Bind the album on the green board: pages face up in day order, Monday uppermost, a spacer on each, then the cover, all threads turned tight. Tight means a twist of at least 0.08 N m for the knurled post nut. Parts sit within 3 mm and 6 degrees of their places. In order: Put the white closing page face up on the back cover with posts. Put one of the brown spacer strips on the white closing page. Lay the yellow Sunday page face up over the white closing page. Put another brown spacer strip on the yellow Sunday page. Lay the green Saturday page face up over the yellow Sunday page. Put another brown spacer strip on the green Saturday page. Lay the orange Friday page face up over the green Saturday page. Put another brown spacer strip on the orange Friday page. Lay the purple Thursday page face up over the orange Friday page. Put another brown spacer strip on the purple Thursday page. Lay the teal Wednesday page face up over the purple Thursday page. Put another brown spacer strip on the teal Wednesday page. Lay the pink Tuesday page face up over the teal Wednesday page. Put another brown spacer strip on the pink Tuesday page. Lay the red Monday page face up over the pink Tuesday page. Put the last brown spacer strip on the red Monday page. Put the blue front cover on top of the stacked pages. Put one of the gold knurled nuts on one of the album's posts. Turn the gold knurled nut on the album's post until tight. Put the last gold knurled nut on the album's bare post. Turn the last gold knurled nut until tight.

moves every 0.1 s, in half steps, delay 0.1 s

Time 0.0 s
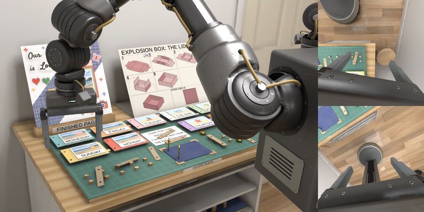C522 R600582488500600500595500533110e652472485 L447603446500600500406500467110e497499467

hold
R500496500 L500496500
R500488500e500488500 L500488500e500488500
R500476500e498476499 L500476500e500476500
R501464498e498464501 L500464500e500464500
R501456498e502458499 L500454500e502456501
R500444500e507452496 L500444500e505450497
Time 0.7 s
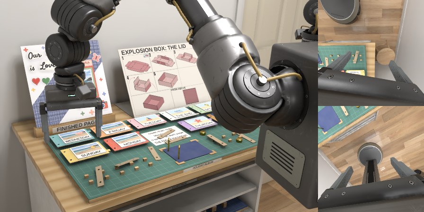C522 R600577487500600500595500533110e653466485 L447597446500600500406500467110e498493467

R502448501e505454497 L502448499e502452499
R502452501e502454499 L502450499e502452499
R500456500e500456500 L500454500e500454500
R500458500e498456501 L499458502e498456499
R500458500e498456501 L500460500e498458501
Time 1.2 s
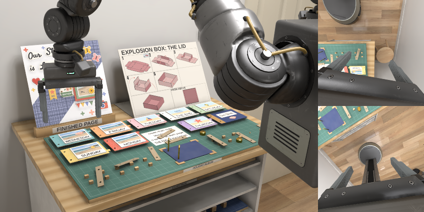C522 R600564487500600500595500533110e653454484 L447584446500600500405500467110e498481466

R500456500e499456502 L501456498e500456500
R500454500e500456500 L501454498e500456500
R500454500e500456500 L500454500e500454500
R500456500e500456500 L500456500e500456500
R500458500e500456500 L500456500e500456500
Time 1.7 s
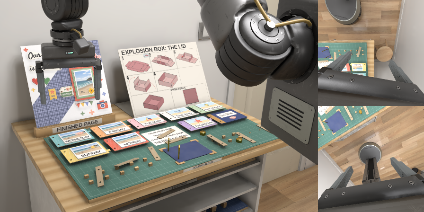C522 R600553488500600500595500533110e653442484 L447573446500600500405500467110e498469466

R500460500e498458501 L500458500e499458502
R500458500e498456501 L500460500e499458502
R500454500e500454500 L500456500e500456500
R501454498e500456500 L502456501e500456500
R501458498e498456501 L502458501e500456500
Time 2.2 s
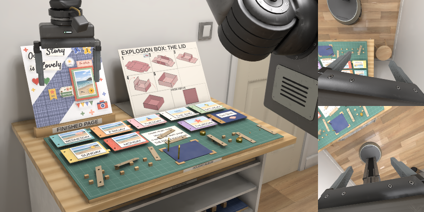C522 R600541488500600500595500533110e653431484 L447562446500600500406500467110e498458467

R502468501e492458506 L502466501e495462503
R502480501e492470506 L500478500e495474503
R500492500
hold
hold
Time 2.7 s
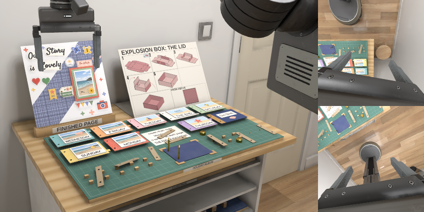C522 R600536487500600500595500533110e652425485 L448556446500600500406500467110e497453467

hold
hold
hold
B501500496
B504500487
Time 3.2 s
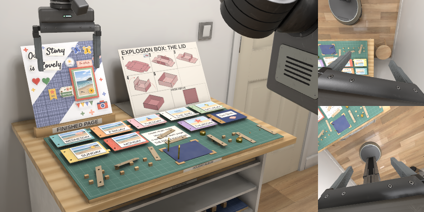C522 R600536487500600500595500533110e652425485 L448556446500600500405500467110e497453467

B509500473
B513500460
R504502507 L503498509 B517499448
B520499438
R505500504 B523499431
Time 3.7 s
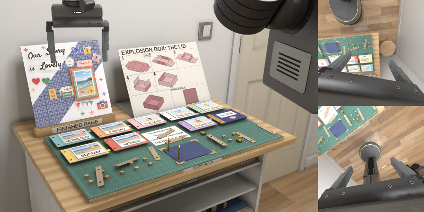C522 R608536493500600500598500520110e662425484 L452556472500600500402500480110e506453490

B524498426
L502498501 B525498422
B526498422
B525498426
B523498429
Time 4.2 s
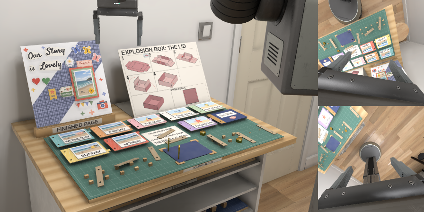C522 R629536501500600500600500492110e678425478 L473556525500600500400500507110e530453527

L501500498 B521499436
B518499446
B515499456
L495498494 B510499467
B506499482
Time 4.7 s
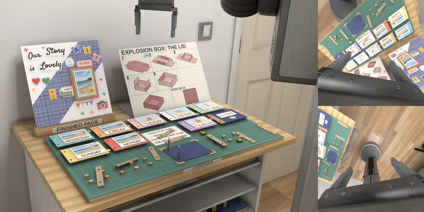C522 R646536504500600500596500472110e687425471 L498556559500600500404500528110e551453547

L495500496
R494498498 L494500494
hold
R498500499
hold
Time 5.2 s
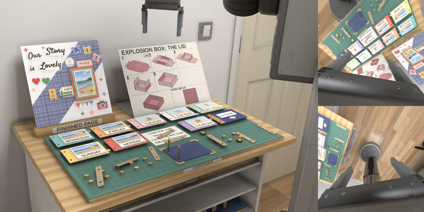C522 R646536504500600500595500470110e688425471 L499556561500600500405500530110e552453548

hold
hold
hold
hold
hold
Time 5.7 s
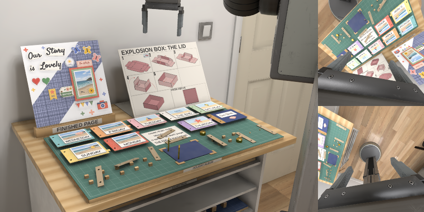C522 R647536504500600500595500470110e688425471 L500556561500600500405500530110e552453548

hold
L502500501500502500500
L502500499500504500500
L501500498498506499500
L499500498498510501500
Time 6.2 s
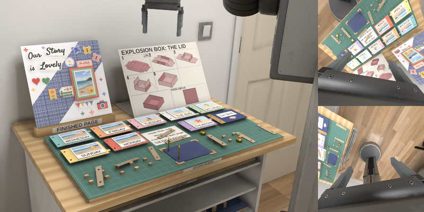C522 R647536504500600500595500470110e688425471 L500556561500600500405500531110e552453548

L499500498498512501500
L501500496498514501500
L501498496498518501500
L501498496496520501500
L501500496496522501500
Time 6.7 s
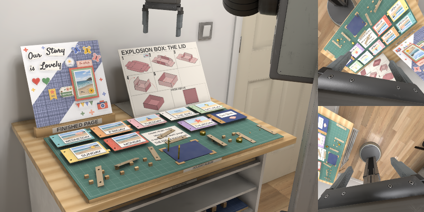C522 R647536504500600500595500470110e688425471 L500556560499600498410500543110e554454549

L499500496496524501500
L500500494496528501500e506500500
L500500494494530500500
L502500494494532500500
L502498494492534500500
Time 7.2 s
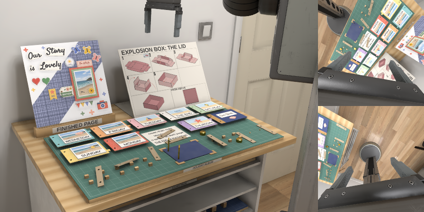C522 R647536504500600500595500470110e688425471 L500556559497600493423502563110e556455550

L502498494492538500500
L500498494492540500500e512506502
L500498492492542500500
L500498492490544499500
L501498490488546498500e513508504
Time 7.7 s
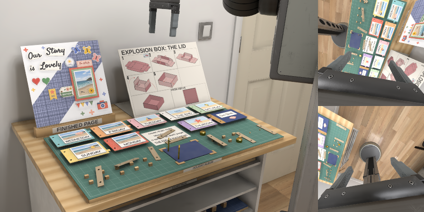C522 R647536504500600500595500470110e688425471 L500556557494599487449508586110e559457551

L500500492487546496500
L499500491487548496500
L497500489485550495500
L498498487483554495500e517516507
L495500484481554494500e517518507
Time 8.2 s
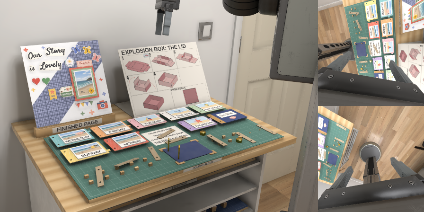C522 R647536504500600500595500470110e688425471 L500556555490597478490521597110e563461552

L492502479477556493500e519526512
L483504472473556494500e521538519
L473506465464554495500
L460510454456548501500
L448510444452534506500e524594537
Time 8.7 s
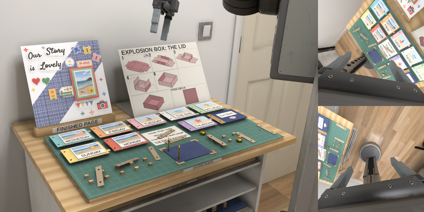C522 R647536504500600500595500470110e688425471 L495556548481590461536543583110e568472558

L443506439454518513500e516608536
L440498438456508520500e511616533
L439492440457504525500e508622528
L443486441458502527500e505622518
L446478444458500529500e501624509
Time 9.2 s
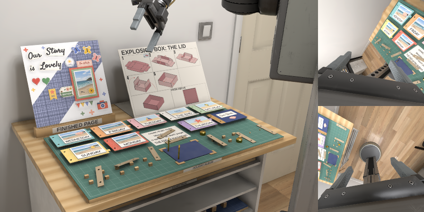C522 R647536504500600500595500470110e688425472 L480556533463565433536576554110e570501565

L450472451458500529500e498624506
L455466457457500531500e495630496
L460460461455502530500e493632488
L464456466455502530500e491634476
L470454476455504530500e487636467
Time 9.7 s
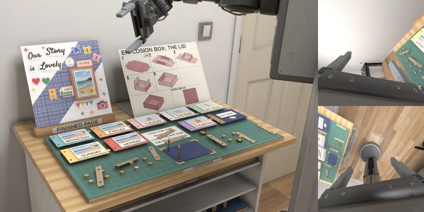C522 R647536504500600500595500470110e688425471 L469548521451524416514597520110e569534564

L474452484455504532500e486632458
L481454492453504532500e482628449
L488454498453506530500e479624439
L496458507453506530500e476622428
L502462515453508532500e473618418
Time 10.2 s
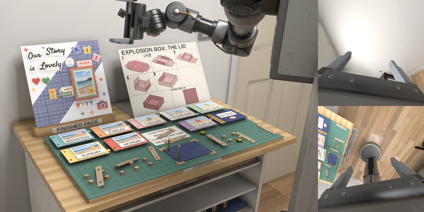C522 R647536504500600500595500470110e688425471 L463536519447476418486597480110e564566550

L508468523453508532500e471610410
L513476527453508532500e469602403
L518484531451510531500e466596393
L525494535451510529500e464588385
L531504537451512529500e462578378
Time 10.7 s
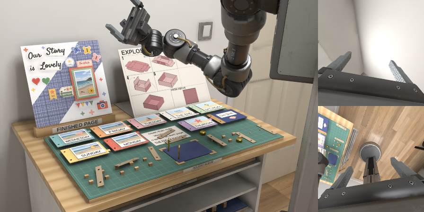C522 R647536504500600500595500470110e688425471 L466530526455432442459574446110e556591525

L534514538451514529500e457570372
L536526534453514530500e456558370
L539536535453518530500e452546364
L547538537455526532500e447532365
L562532557457548539500e430520368
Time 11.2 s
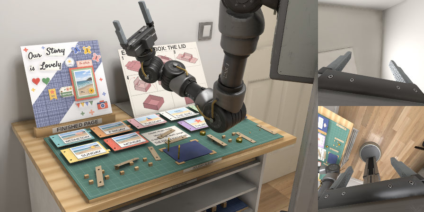C522 R647536504500600500595500470110e688425471 L476536535471406481436534431110e545605491

L592512597463594553500e395502397
L624484628470638558500e369484450
L644464630474660553500e365470505
L655462610468664549500e369460538
L658470584458662548500e373450553
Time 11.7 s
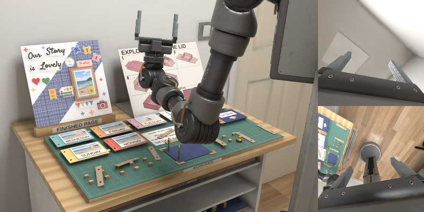C522 R647536504500600500595500470110e688425471 L504535561518403513403484518110e516601482

L655488554447656551500e380438557
L647508526437646554500e386428559
L635530502429634560500e390418560
L624558485423618567500e396408560
L608582474431590567500
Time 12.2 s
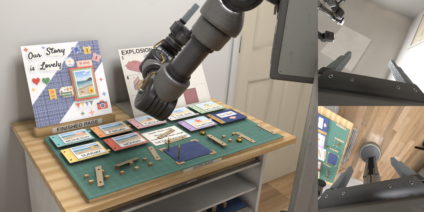C522 R647536504500600500595500470110e688425471 L541537569570429499500499600110e489584497

L592598467452560563500
L574608464477536556500
L556608461499518546500
L540610458511508539500
L525610453519506535500
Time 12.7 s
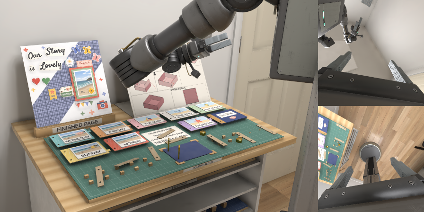C522 R647536504500600500595500470110e688425472 L561564560592466483530535589110e476566506

L510612447521506536500
L495612440521506534500
L482608434522508532500e474450511
L474604429526512531500e476448516
L470598428532514533500e478450516
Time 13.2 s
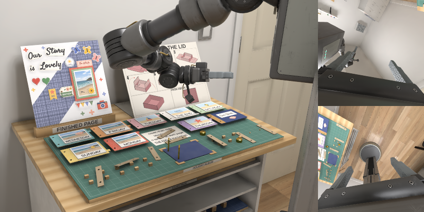C522 R647536504500600500595500470110e688425471 L560592545596496474526526593110e470553510

L472592429537518530500e485458514
L474586429547524531500e488460517
L476578434556532530500e492464519
L477570439561538527500e495468522
L476562447563544521500e498472520
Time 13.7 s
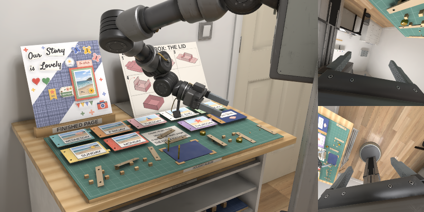C522 R647536504500600500595500470110e688425471 L553614527586533461542497591110e467544514

L474554454563548519500e500476519
L471546464560550516500e501476517
L469540472558550516500e501478517
L467534479555552513500e500480515
L465528483551554511500e500482513
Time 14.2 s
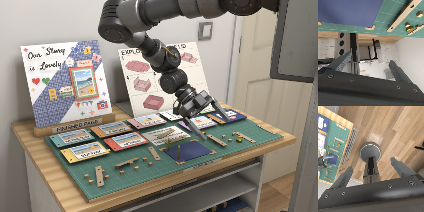C522 R647536504500600500595500470110e688425471 L546627517561567457577465554110e467538518

L462520488547554510500e501482511
L462516493545552512500e499478510
L462512495541550510500e500480508
L463508497537550509500e498484506
L465506500533548510500e498486506
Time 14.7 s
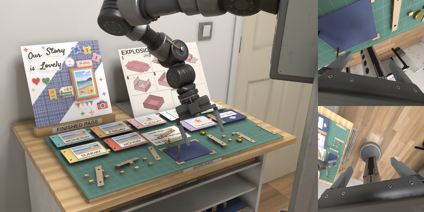C522 R647536504500600500595500470110e688425471 L536632515536587466592462498110e467533520

L465502504531548509500e498486506
L467498505529544509500e499484504
L469498505526542510500e498488501
L473496506524540509500e499490502
L475494507520538508500e499490502
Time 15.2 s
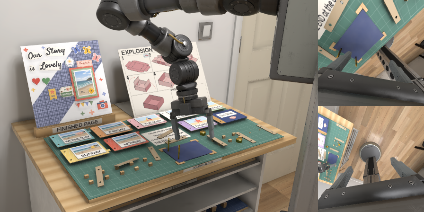C522 R647536504500600500595500470110e688425471 L528632516517596479585475453110e466530521

L477492508519534508500e498488501
L479492508517532507500e498490499
L483490507517530507500e500492500
L484492505514526508500e499494502
L486492506510522507500e499496502
